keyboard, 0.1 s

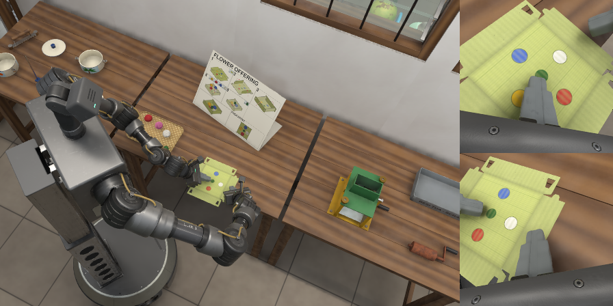R 101 1737 793, -20 72 67, 97 4 24, 0. L -8 1752 847, 67 74 9, 14 -1 -99, 0. Base. Camera 1768, 5 87 49, 100 -5 0

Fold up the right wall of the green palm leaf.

R> d2 f1 s14 i1 q3 L> r1
